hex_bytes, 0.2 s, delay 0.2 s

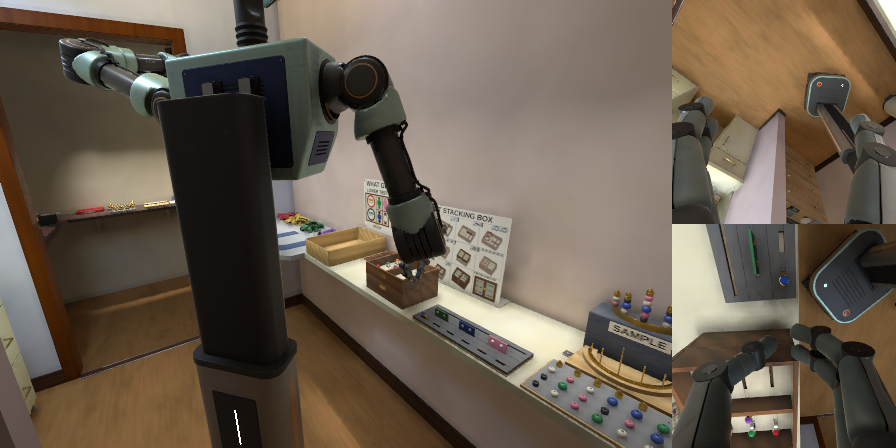R 232 434 921, -5 100 -4, -85 -6 -52, 12, tips 0 -15 145, 12 14 146, -12 14 147. L -525 -43 1199, 0 100 0, 95 0 -31, 126, tips 0 75 145, 12 -74 147, -12 -74 147. Base. Camera 569, -1 26 97, 100 5 0

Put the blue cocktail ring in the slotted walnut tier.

87D80993C800800800E6A8008008008008008008008008008008057FF800800800000800800800800800800800800800800800800
